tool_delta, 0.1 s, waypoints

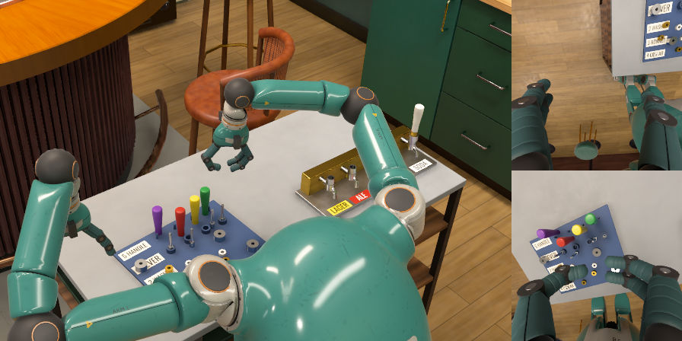R -40 1123 1422, -14 99 3, 91 12 39, 22, tips 0 -20 130, 12 18 131, -12 18 131. L -323 1028 992, 1 100 0, 87 -1 50, 126, tips 0 75 145, 12 -74 147, -12 -74 147. Base. Camera 1335, 2 62 78, 100 -4 0

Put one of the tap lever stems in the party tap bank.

R482469535497494481499t500500500i500500500m500500500 L500500499501501500500 B500500500
